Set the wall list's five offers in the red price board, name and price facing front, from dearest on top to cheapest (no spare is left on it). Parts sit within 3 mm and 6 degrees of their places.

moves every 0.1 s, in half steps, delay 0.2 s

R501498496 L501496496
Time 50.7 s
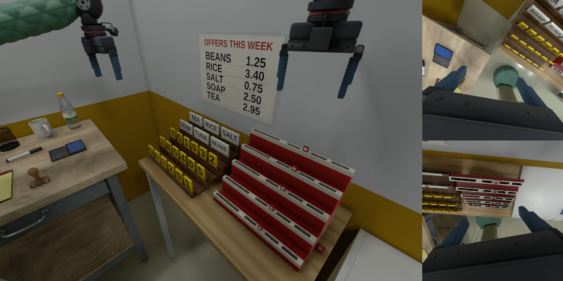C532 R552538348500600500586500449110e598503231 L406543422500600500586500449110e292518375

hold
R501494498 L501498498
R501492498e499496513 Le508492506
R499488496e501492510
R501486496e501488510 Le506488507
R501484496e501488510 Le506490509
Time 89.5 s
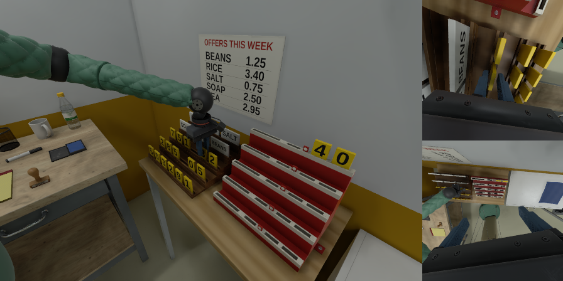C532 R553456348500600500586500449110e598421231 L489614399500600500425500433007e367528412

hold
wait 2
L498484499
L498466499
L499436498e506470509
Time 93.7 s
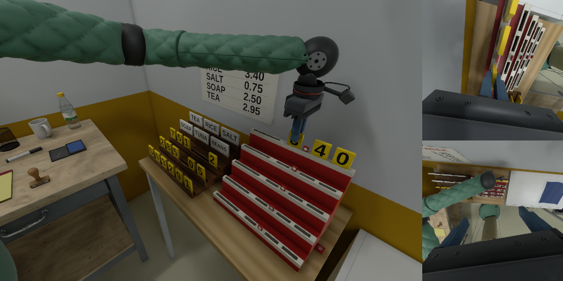C532 R553456347500600500586500449110e598421231 L559577363500600500425500433007e438515401

L498500499500500500506
hold
hold
L496494499
hold
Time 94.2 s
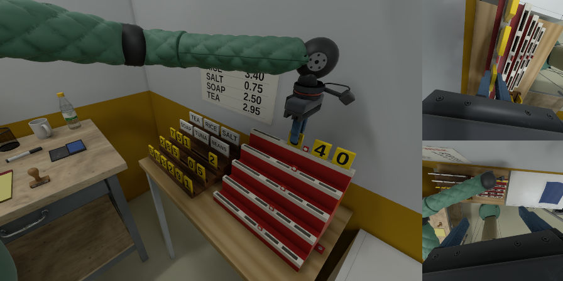C532 R553456348500600500586500449110e598421231 L559578363499600500425500433013e438515400

hold
hold
hold
L498482499499500498509
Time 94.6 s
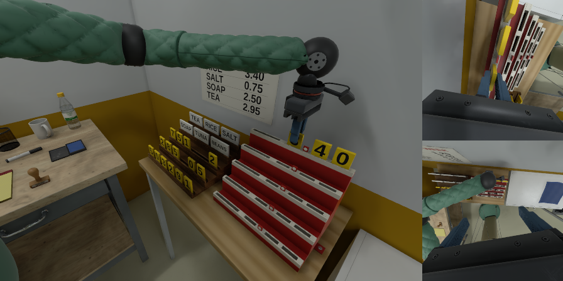C532 R553456348500600500586500449110e598421231 L559578363500600500425500433013e438515401

L498466499
L496450501
L492442502e509470502
L480452518e494474508
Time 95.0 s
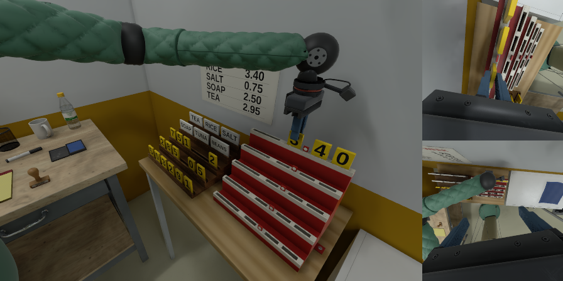C532 R553456348500600500586500449110e598421231 L559573363501600500425500433022e438513401

L464466537
L444490559
L431504575
L426516585
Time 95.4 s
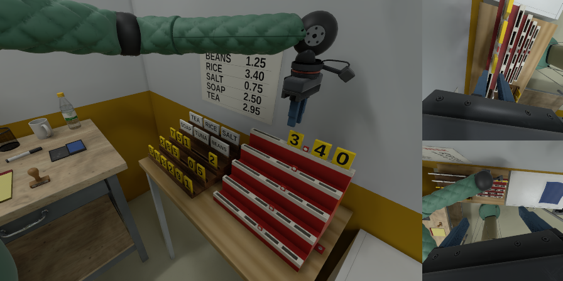C532 R553456347500600500586500449110e598421232 L554565368501600500425500433022e430508406

L425522583e434508522
L428524580
L428524578
L428528578
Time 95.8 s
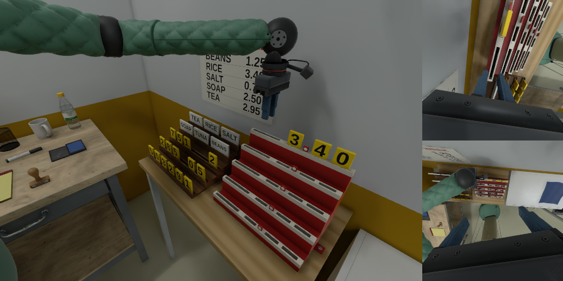C532 R553456348500600500586500449110e598421231 L539569386501600500425500433022e412509412

L427526580
L427528582e440510508
L425530583501500502500e444504507
L428530580
